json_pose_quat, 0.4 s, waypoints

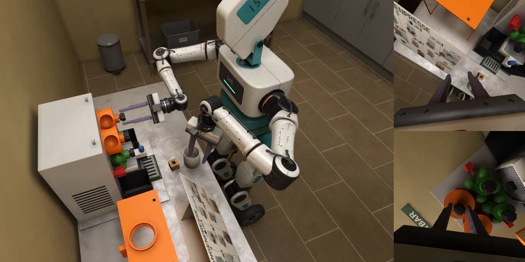R 603 -88 362, 100 -5 0, 3 72 -69, 44. L 385 201 320, 19 0 -98, 62 -77 12, 52. Base. Camera 641 778 1190, -27 -60 -75, -92 40 0
{"right": {"position": [0.603, -0.088, 0.362], "rotation": [0.651, -0.247, 0.662, -0.278], "gripper": 0.044}, "left": {"position": [0.385, 0.201, 0.320], "rotation": [0.032, 0.937, 0.335, 0.092], "gripper": 0.052}, "base": [0.000, 0.000, 0.000]}

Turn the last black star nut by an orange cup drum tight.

{"right": {"position": [0.604, -0.095, 0.334], "rotation": [0.622, -0.309, 0.635, -0.339]}}
